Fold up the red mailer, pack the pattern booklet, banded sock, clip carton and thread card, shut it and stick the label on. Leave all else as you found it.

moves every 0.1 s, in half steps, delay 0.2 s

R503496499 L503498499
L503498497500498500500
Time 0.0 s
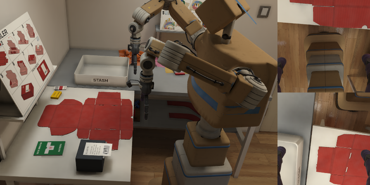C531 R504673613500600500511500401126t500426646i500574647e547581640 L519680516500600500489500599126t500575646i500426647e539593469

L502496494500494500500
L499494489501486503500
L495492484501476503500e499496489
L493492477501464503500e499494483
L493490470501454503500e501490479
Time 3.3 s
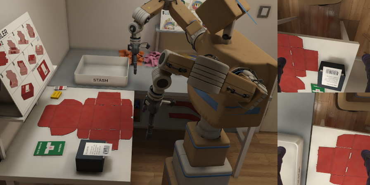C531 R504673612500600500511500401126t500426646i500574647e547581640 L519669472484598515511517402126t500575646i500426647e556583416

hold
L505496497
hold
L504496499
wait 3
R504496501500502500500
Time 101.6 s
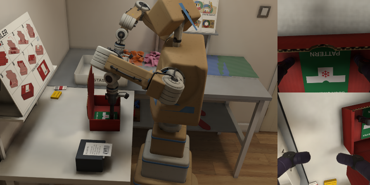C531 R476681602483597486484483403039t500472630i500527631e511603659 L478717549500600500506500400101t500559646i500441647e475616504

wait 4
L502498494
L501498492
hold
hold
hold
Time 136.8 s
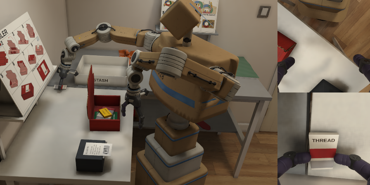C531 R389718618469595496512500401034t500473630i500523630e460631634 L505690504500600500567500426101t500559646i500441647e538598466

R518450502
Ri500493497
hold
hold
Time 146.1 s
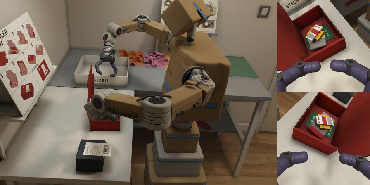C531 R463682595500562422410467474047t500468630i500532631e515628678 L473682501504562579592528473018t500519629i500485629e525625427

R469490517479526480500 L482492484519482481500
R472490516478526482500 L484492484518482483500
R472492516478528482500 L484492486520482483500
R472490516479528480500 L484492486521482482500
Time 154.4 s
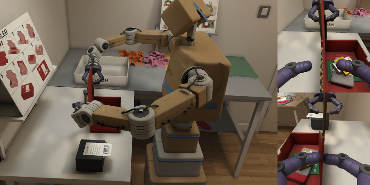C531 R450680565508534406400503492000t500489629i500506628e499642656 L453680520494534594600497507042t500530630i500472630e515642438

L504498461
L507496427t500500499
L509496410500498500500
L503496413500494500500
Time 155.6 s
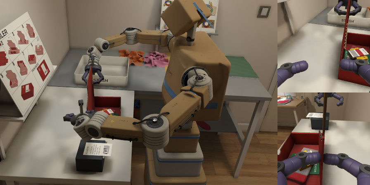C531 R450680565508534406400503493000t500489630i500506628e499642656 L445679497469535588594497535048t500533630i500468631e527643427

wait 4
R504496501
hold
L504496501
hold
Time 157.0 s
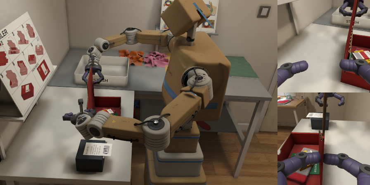C531 R450680565508534406400503493000t500489630i500506628e499642656 L445679499467535588593497537048t500533630i500468631e526644427

L516496509
L522496511
Rt500508496i500489493 L525496514t500501501
Rt500509495i500487491 L528496518t500502502
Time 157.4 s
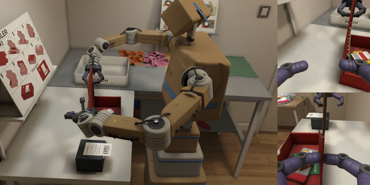C531 R450680566508534406400503493000t500489629i500506628e499642656 L447679501467535588593497537046t500531629i500468631e528643426

Rt500511494i500485490 L529496520
Rt500512493i500483488 L532496523t500504503
Rt500513492i500481486 L532496530
Rt500514492i500480486 L530496537500508500500t500506504
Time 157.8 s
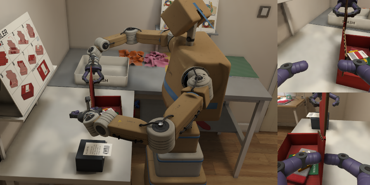C531 R450680566508534406400503493001t500489629i500506628e499642656 L453679503467535588593497536044t500529628i500468631e531644423

L524496542500516500500
Ri500480485 L519496546502522501500t500504502
L512498546503526499500t500501501
L504504546500532500500t500497500i500504499
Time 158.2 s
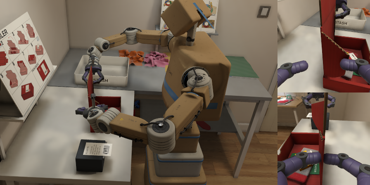C531 R450680566508534406400503493000t500489630i500506628e499642656 L458678511476535591596497527049t500534631i500468631e529644425

L496508539500534500500t500493498i500508497
L495504534500522500500t500489496i500515495
L498498531500508500500t500490496i500514495
L501498530t500489497i500515495
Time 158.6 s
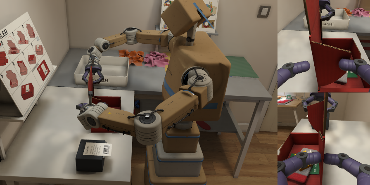C531 R450680565508534406400503492000t500489630i500506628e499642656 L458680519495534594600496506036t500528629i500475628e518643435

L499498529t500496500i500506500
L496496524t500497501
L494496519t500498502i500502502
L491498514t500499502i500500502
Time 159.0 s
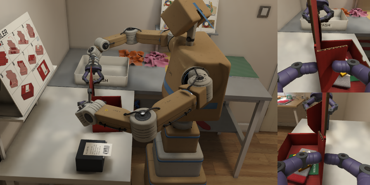C531 R450680566508534406400503492000t500489630i500506628e499642656 L457680523496534594600496506019t500520626i500485626e516644437

L492498510t500499502i500501502
L494498506t500498501i500502501
L495498503t500497500i500503499
L496498501t500497500i500504499
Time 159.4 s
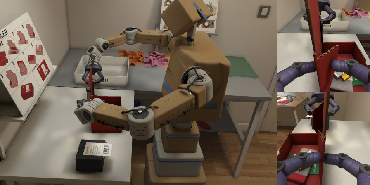C531 R450680566508534406400503492000t500489630i500506628e499642656 L455680526496534594600496506018t500519628i500484629e514644440

L497498501t500496499i500505498
Rt500512492i500481485 L497498501t500496499i500505498
Rt500510494i500484488 L499498502t500495498i500506498
Rt500509494i500485489 Lt500495498i500506498
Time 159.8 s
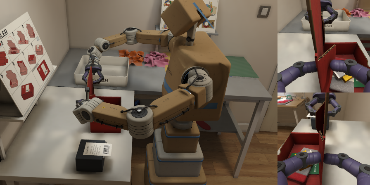C531 R450680565508534406400503492000t500489630i500506628e499642656 L454680526496534594600496506013t500517629i500487628e513643441

Rt500506497i500490493 Lt500494498i500506498
Rt500507496i500488491 Lt500494498i500506498
Rt500506496i500489492 Lt500494498i500507498
Rt500506497i500490493
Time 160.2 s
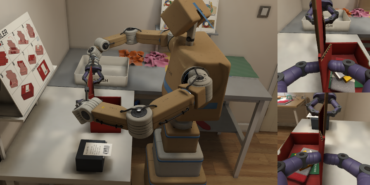C531 R450680565508534406400503492000t500489630i500506628e499642656 L454680526496534594600496506006t500513628i500490627e513643441

Lt500495498i500507498
Lt500495498
Rt500504498i500492495 Lt500496498i500505498
Rt500502499i500497498 Lt500499499i500502499
Rt500499500i500501500 Lt500500499i500500499
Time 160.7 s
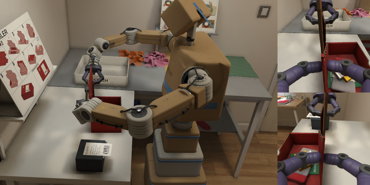C531 R450680565508534406400503492000t500489630i500506628e499642656 L454680526495534594600496506003t500511629i500492627e513643441

Rt500497500i500503500
Lt500499500
Lt500499500
R503496497 Li500502500
R505496485500498500500 L504496495500496500500
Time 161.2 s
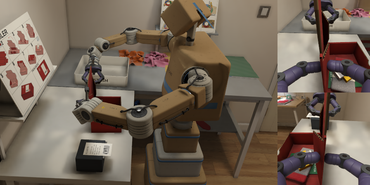C531 R450680565508534406400503493006t500486630i500509629e499642656 L454680526496534594600496506005t500512629i500491627e513644441

R507496473500496500500t500499500i500501500 L504496489500492500500t500501500i500501500
R507496479500496500500t500498500i500501500 L506498489t500501499
R508496490t500495500i500505500 L506498494t500504500i500497500
R508498503i500507501 L509498499t500503499
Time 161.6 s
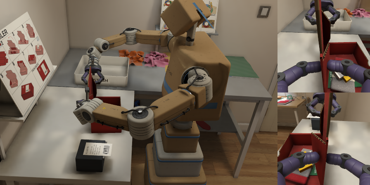C531 R450680563509534406400503491008t500485630i500510629e498642654 L454680525493534594600496509005t500513629i500491627e515644439

R509498505t500494500i500510501 L509496499t500505499i500494499
R511498506t500495499 L511496499t500506500i500491501
R511496506t500494500i500506501 L511498497t500508502i500490502
R510496508t500492501i500505501 L511498493t500510502i500488503
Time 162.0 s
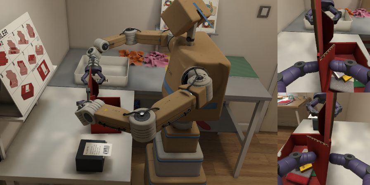C531 R451680562510534407401503490020t500480630i500517630e498642654 L455680524492534594599496509014t500517628i500487628e516644438

R509498511t500493500i500505500 L512496489t500509502i500493502
R508498520t500494500i500505500 L511496485t500509500i500495501
R507496523t500499500i500504500 L511498480t500509503i500501500
R503496528t500502500 L508498475t500502502i500505499
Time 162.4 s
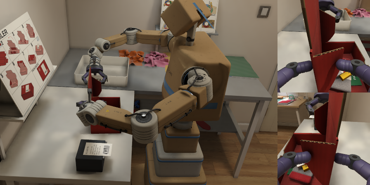C531 R453680564510534407401503490036t500471630i500524631e499642656 L457680522492534594599496510037t500528630i500475630e518645436

R499498534t500501500i500504500 L506498468t500498501i500504498e508488490
R499498542t500499500 L506496458i500501499
R498498550 L508496450t500497499i500495501
R499496535 L507496465t500499498i500492501
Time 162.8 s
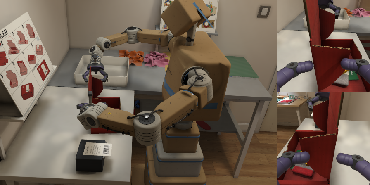C531 R453680570510534407401503490040t500471630i500528631e501641659 L458680517492534594599496510040t500534632i500477630e520644433

Li500493501
hold
hold
R496460524503500505500t500499500i500502500e501466509 L502460475497500503500t500501500i500498500
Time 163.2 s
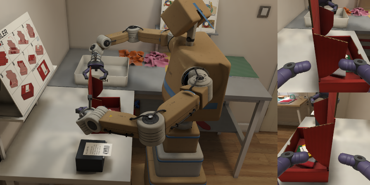C531 R452680576510534407401504490044t500469630i500530631e502640662 L459680510492534594599496510044t500531630i500471630e522642430

R486422542505500510500 L498422455493498508500
R478404522511500518500 L487404468486496518500
R468404487516502528500 L472406495479496525500
R464406469518502533500 L463406511474496527500
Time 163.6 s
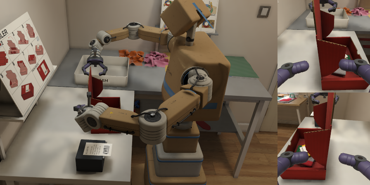C531 R450672581509536407400500491046t500468630i500531631e503634664 L458672505490536593599499510046t500532630i500469630e524637428

R465412465518502533500 L463410517474494527500
R469414454517502533500 L463414528475494530500
R474422439515502530500 L465424543477496526500
R490454423510502520500 L474454567484498516500e467454548
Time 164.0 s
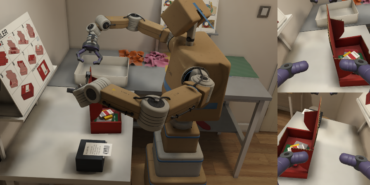C531 R443654577499548412403480490047t500468630i500532631e501619659 L450654506479548585597520512047t500532630i500469630e522624430

R503486415 L485484585493498508500
R510502425501500503500 L491500577
R510502444e488500467 L496502558
R507500473e495498484 L501502530
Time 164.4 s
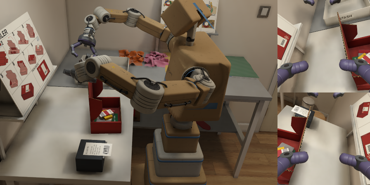C531 R439644562491554416406467489047t500468630i500532631e498612648 L444644518471554579594534511047t500532630i500469630e516615439

hold
hold
R504498501
R504500501
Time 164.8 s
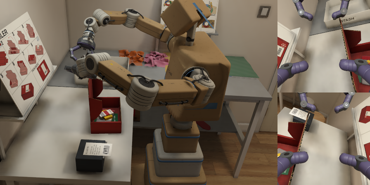C531 R440645554491554416407466488047t500468630i500532631e497611644 L443645526471554579593534511047t500532630i500469630e513615442

R504510499 L503508499
R506520500500502500500 L503518497
R504520501 L503520497
R506514502 L504514499
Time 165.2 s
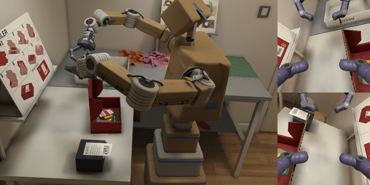C531 R440646554491554416407466489047t500468630i500532631e497613645 L443646526471554579593534511047t500532630i500469630e513617442

R514508502 L515508501
R524506504 L525506502
R532510504t500499500 L532508504
R539514504 L536512506
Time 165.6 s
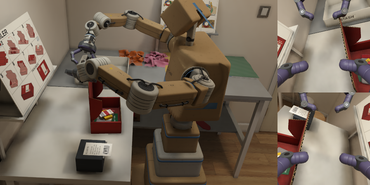C531 R442649554490554416407466489046t500469630i500532631e497614648 L445649525471554579593534511046t500531630i500469630e514619440

R538520506501500496500t500497501 L538518506499502496500t500502501
R538526506501500492500t500496502 L539524504501502492500t500503502
R538536506502500488500 L539534504501500485500t500504502
R542544507503498484500t500495503 L540542505501500484500
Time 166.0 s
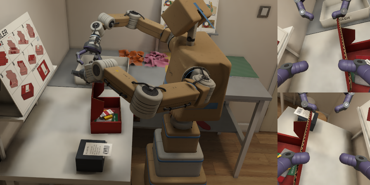C531 R449650555491554416406468490045t500471628i500532631e499616653 L452650526472554579594533511045t500530628i500469630e517621437

R540544507502498482500t500496502 L540542507502500482500t500503502
R539544504502500482500 L540542507502502482500e503516492
R534550505502500480500 L534546505502502480500
R528552505501500477500t500498503i500502503e497522495 L527550502505500478500t500502504i500497504
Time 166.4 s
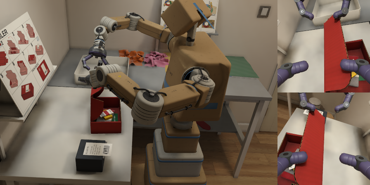C531 R457659556498556417403480489050t500466631i500532631e499621656 L460659527479556580597520512049t500534631i500469630e518625434

R507550504499498470500 L507548498509500472500t500502503
R490542505495498465500t500497506i500505507 L489540494513500466500t500503505i500494507
R484536505494500462500t500495508 L484534491516500463500t500507507i500496505
R487528508494502462500i500505507 L490526491516500465500i500496506
